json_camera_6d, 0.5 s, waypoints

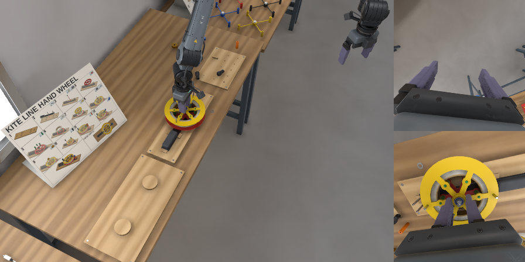R -52 -103 1573, 1 59 81, -44 73 -53, 30. L 599 -284 1414, 0 59 81, 94 -28 20, 94. Base. Camera 2097, 0 -59 -81
{"right": {"position": [-0.052, -0.103, 1.573], "rotation": [0.897, 0.348, -0.271, -0.441, 0.727, -0.527], "gripper": 0.030}, "left": {"position": [0.599, -0.284, 1.414], "rotation": [-0.339, -0.760, 0.555, 0.941, -0.277, 0.196], "gripper": 0.094}, "base": [0.000, 0.000, 0.000]}

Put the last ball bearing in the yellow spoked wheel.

{"right": {"position": [-0.032, -0.132, 1.545], "rotation": [0.890, 0.361, -0.279, -0.456, 0.721, -0.522], "gripper": 0.030}, "left": {"position": [0.599, -0.284, 1.414], "rotation": [-0.339, -0.760, 0.555, 0.941, -0.277, 0.196], "gripper": 0.094}, "base": [0.000, 0.000, 0.000]}
